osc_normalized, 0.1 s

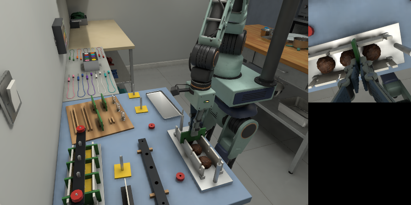R 299 238 96, 1 -1 -100, 1 -100 1, 5. Base. Camera 615 760 586, -25 -81 -53, -96 30 1

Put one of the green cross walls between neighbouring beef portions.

[0.000, 0.000, -0.040, 0.000, 0.000, 0.000, 1.00, 0.000, 0.000, 0.000]
